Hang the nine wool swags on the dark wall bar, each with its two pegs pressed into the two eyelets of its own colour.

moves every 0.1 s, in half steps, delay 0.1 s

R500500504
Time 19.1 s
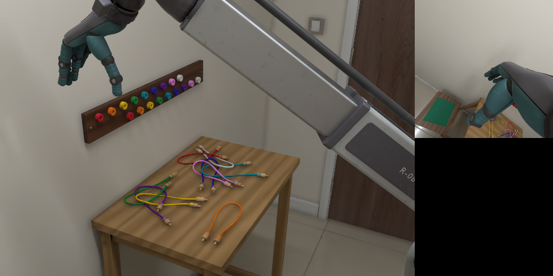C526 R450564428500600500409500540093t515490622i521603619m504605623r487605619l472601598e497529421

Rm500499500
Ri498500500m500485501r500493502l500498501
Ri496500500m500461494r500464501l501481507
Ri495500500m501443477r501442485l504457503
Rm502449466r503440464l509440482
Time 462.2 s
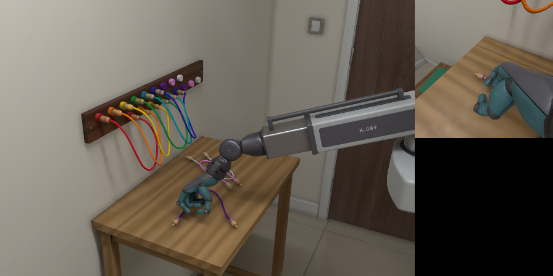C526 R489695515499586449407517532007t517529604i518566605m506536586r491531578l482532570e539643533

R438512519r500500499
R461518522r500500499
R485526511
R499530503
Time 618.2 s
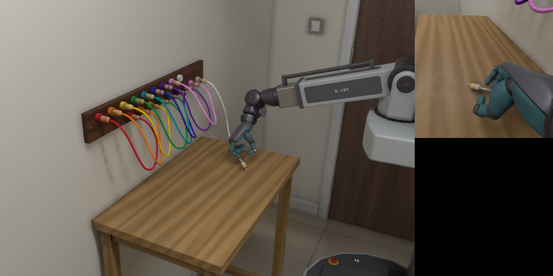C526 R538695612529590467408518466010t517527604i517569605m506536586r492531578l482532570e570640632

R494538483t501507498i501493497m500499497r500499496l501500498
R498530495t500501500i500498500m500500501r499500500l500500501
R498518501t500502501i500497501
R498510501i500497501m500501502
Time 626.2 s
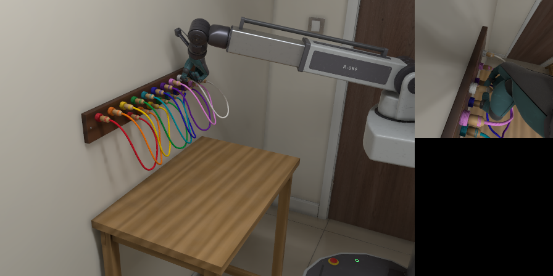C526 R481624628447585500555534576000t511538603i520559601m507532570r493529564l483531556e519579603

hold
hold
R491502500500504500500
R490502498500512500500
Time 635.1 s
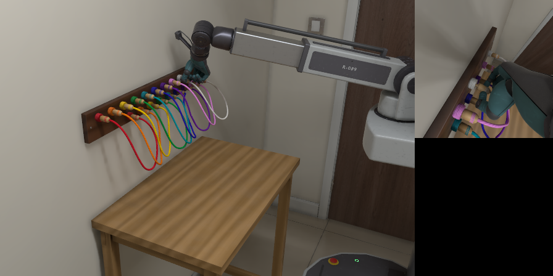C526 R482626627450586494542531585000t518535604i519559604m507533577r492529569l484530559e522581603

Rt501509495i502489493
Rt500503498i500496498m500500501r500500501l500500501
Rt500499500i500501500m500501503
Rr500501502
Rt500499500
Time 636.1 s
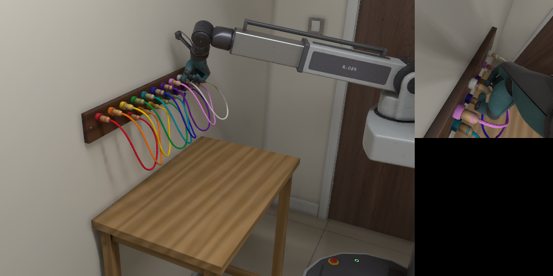C526 R482626627450586494542531585004t517530605i518564605m507533578r492529570l483530560e522581603

Ri500502500m499502506r500501503l499502505
Rm500501503r500501503l500502504
Ri500499500m500501502r499501504l500501505
R499498503
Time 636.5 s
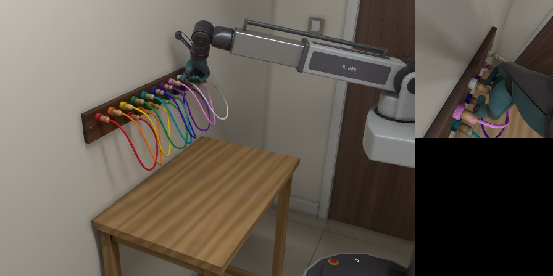C526 R482626627450586494542531585012t517526604i517570605m506535585r492530575l482532567e522581603

R500496504t500501500i500498500
R502496504t500505500i500495499m500501501
Ri501495499
Ri501495499
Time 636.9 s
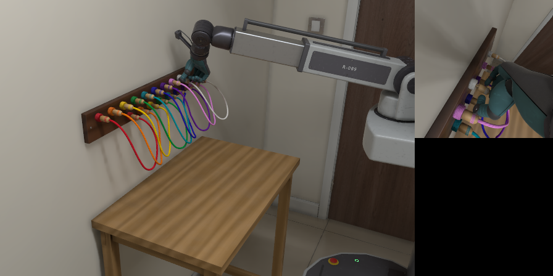C526 R482625627450586494542531585008t517528604i518567605m506536586r491531578l482532570e522580603

Rt500502500i501495499
R499500503
Rt500502500i500496499
Rt500503500i500496499
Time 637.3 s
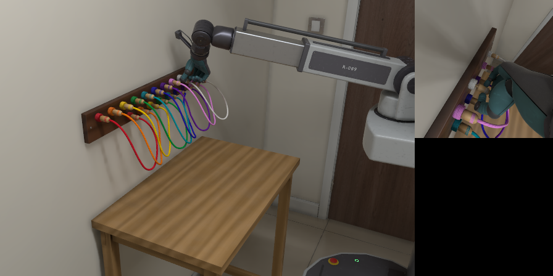C526 R482625627450586494542531585003t517531604i519562604m506536587r491531578l482532570e522580603

Rt500503500i500501500
Rt500501499i500498499r500500499
Rt501506496i502492496m500499497r501499496l501500498
Rt502511494i503487493m500498496l502499496
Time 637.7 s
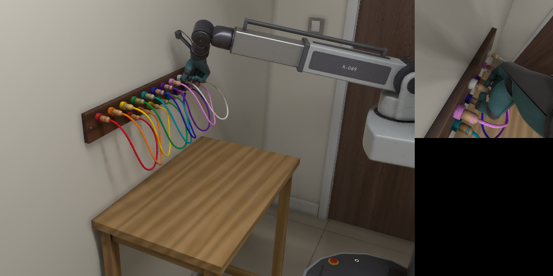C526 R482625627450586494542531585001t517533604i518561604m506536587r491531578l482532570e522580603

Rt502513494i503487492m500498496r500499496
Rt501514493i501486491m500498496r500499496l502499496
Rt501515492m500498496r500499496l501499496
Ri503488493m500499496r500499496l501499496
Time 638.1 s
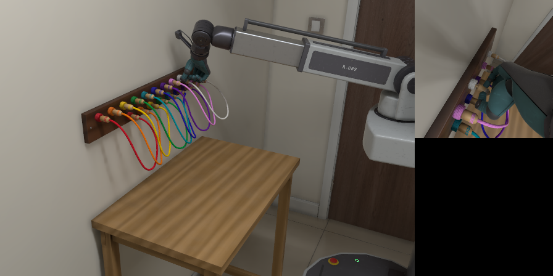C526 R482625627450586494542531585000t518534604i519558602m507534582r492530574l483531565e522580603

Ri502488493m500499496r500499496l501500496
Rt502517489i503485491m500499496r500499496
R499500503t504523483i505480485m500499496r500499496
R497498503t504524482i505480484m500499496r500499496l500500498
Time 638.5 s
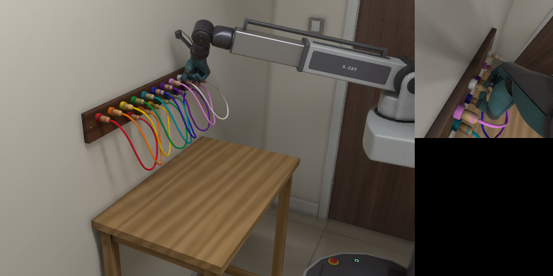C526 R482625627450586494542531585000t517535605i519558603m507533577r492529570l484530560e522580603

R497496503t504525481i505479484m500499496r500500496
R496496506m500500497l500501499
R494496507
R494494507t504525480m500501498r500500497l500501499
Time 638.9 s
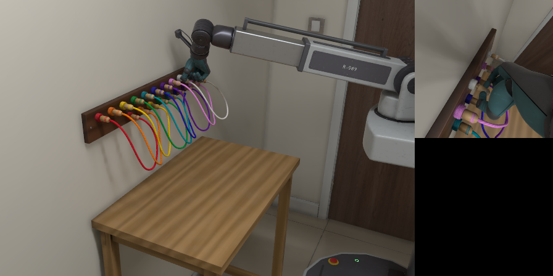C526 R482625627450586494542531585000t517536605i519558603m507532572r492528567l484530558e522580603

hold
R494496505
hold
R494498505
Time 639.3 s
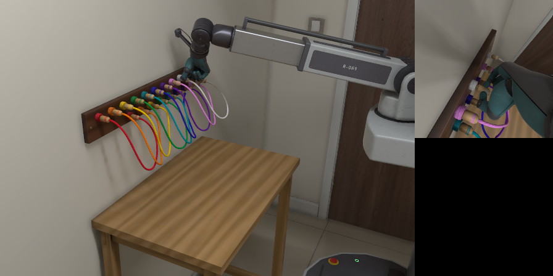C526 R481624627450587494542531585000t516536605i519558604m507533570r492528565l483531556e522579603

hold
hold
R492498506t506529472i507474476r500501498
R488496508t507530470i508473474
R486496508t507531470
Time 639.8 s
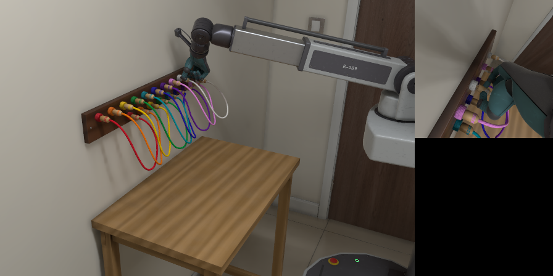C526 R481624627450587494543531585000t516536605i519558604m507533570r492528564l483531556e522579604

R484496509m500500499
R483496512
R483498510t508530472i508472472
R484498509
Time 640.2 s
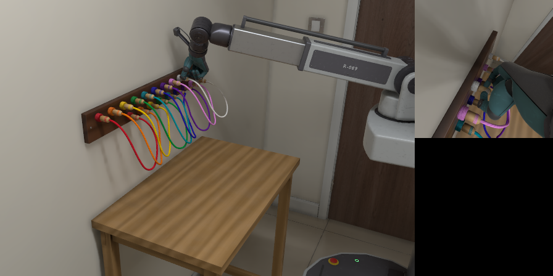C526 R480623628450586494542531585000t515537605i519559603m507533570r492529564l483531556e520578604

R484498509
hold
hold
hold
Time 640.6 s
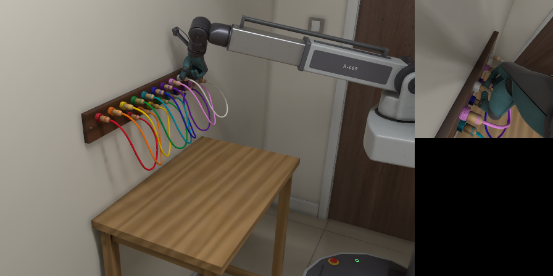C526 R479623628450586494543531585000t514538604i519560603m507533570r492529564l483531556e519579604

R497498503
R506498499
R506498499
hold
hold
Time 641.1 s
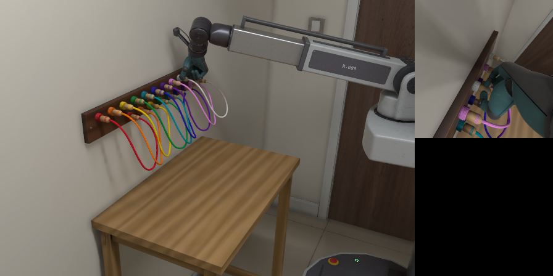C526 R480623627450586494542531585000t516537604i519560603m507533570r492529564l483531556e521578604

R503498503
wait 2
Rt503518488i504483489
R502496504t499500500i499500500r500500501
Rt500499500i500501500r500500499
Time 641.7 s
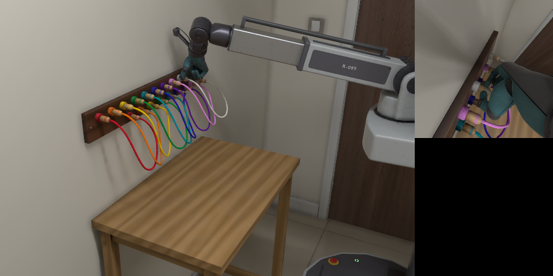C526 R480623628450587493542531585000t516537605i519559603m507532570r492529564l483531556e521578604

R503494501i500501500r500500499
R517484494t501500499i500501500r500500499
R531470486t500499499i500501500m500500501r500500501l500500501
R549458478t500494500i499505501m500500503r500500503l500500502
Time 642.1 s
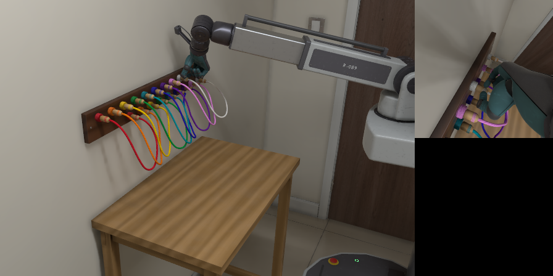C526 R483620626450586494542531585000t516535605i519562604m507533570r493529564l483531556e524575602

R563452470t501491501i499508501m500499507r499501507l500499506
R578450463t501492501i499507501m500502508r499501505l500499508
R585454460t501495500m500502509l499500506
R587460459t500498499m500503509r500501503l500501504
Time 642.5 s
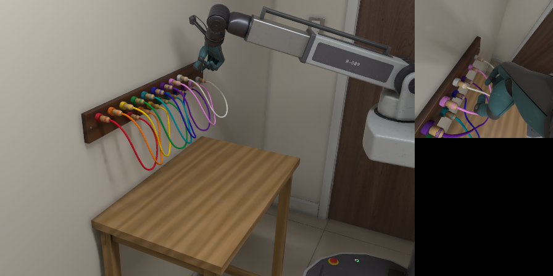C526 R496611619450586494542531585009t517527605i518569605m507533577r492530571l483530562e534569598

R585466460m500501503r500501503
R579474465m499501503r500501503l500501502
R569482469m499501503r499501503l500501502
R557488475r499501503l500501502
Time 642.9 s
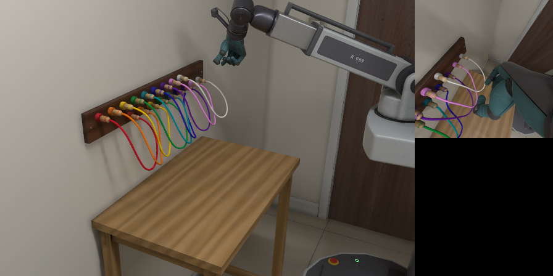C526 R514604611450586494542531585011t517526604i517570605m506535583r492531574l482531565e551564590

R546490480m500501503l500501502
R526494489r500500502l500501502
R508498499m500501501l500500504
hold
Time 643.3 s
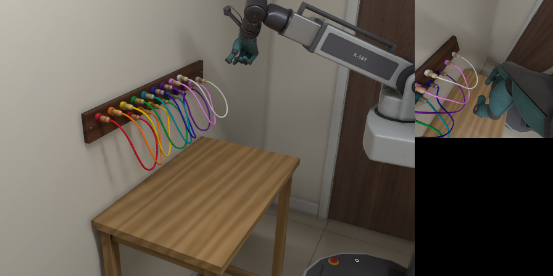C526 R522602607450586494542531585012t517526604i518570605m506536587r491532577l482533568e561563586

hold
hold
B501501500
B508505500
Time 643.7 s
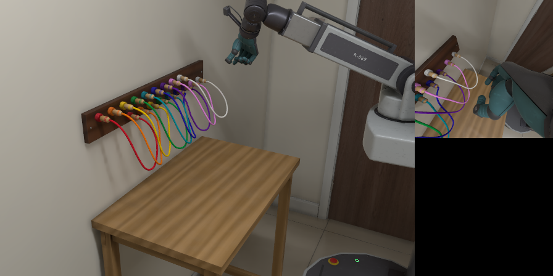C526 R522602607450586494542531585012t517526604i518570605m506536587r491531578l482532570e560563586

B520511500
B528515500
B526514500
B514508500
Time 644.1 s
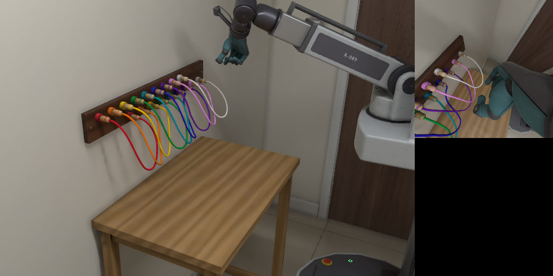C526 R511603606450587494542531585012t517526604i518570605m506536587r491531578l482532570e552563586

hold
hold
hold
hold
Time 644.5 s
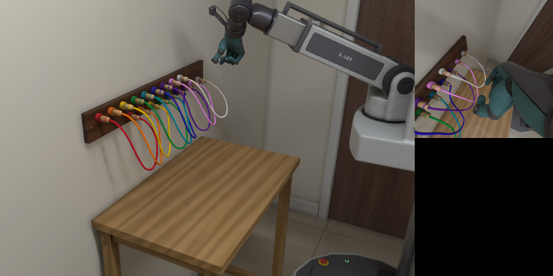C526 R510602606450586494542531585012t517526604i518570605m506536587r491531578l482532570e549562585

hold
hold
hold
R480502494505500498500
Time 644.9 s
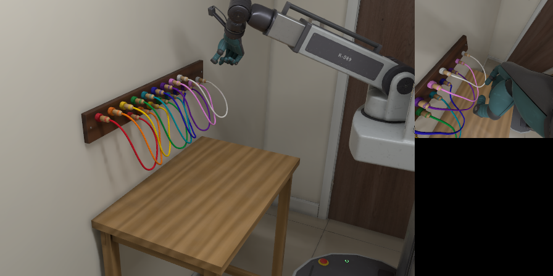C526 R510603606450587494542531585012t517526604i518570605m506536587r491531578l482532570e549563585

R456504485512500497500
R434506475521498493500
R423508471529498491500
R415512466537498490500
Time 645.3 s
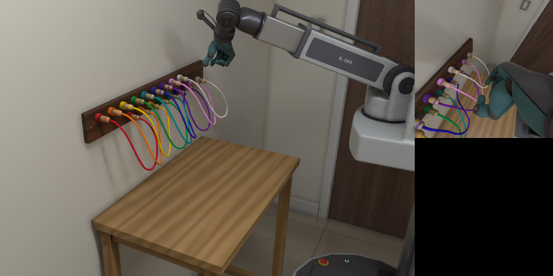C526 R498604601454589506543516589012t517526604i518570605m506536587r491531578l482532570e535565575

R410516466541498488500
R410520466541498488500
R414522468539498489500
R422526473535498491500
